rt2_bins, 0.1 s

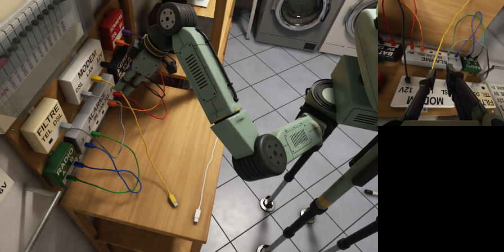R 808 124 324, 56 14 -82, -24 97 1, 23. Base. Camera 540 638 873, 9 -60 -79, -97 -22 6

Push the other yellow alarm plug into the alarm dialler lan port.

0 119 135 117 128 128 154 206 128 128 128
